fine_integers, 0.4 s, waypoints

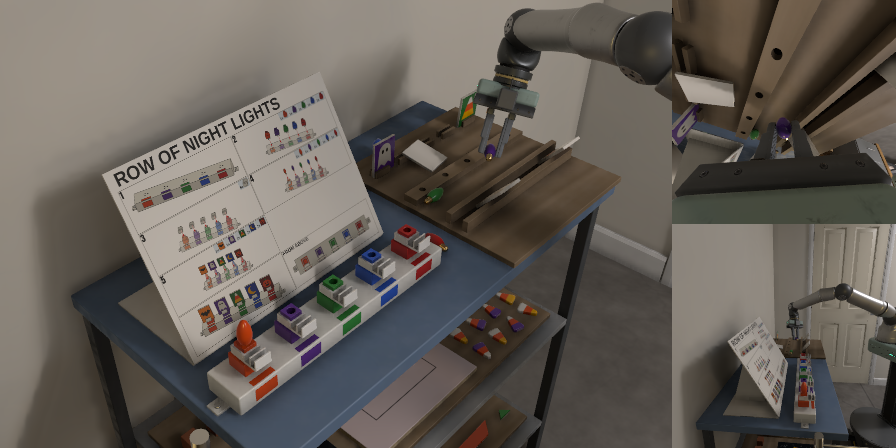R 597 -257 933, 11 48 -87, -98 -7 -16, 21. Base. Camera 493 1015 1703, 24 -76 -61, -95 -30 0
59705,-25687,93286,-19900,17841,3359,2057,0,0,0

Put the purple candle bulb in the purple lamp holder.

63080,-16928,96406,-22623,11640,2120,1666,7,-1,0
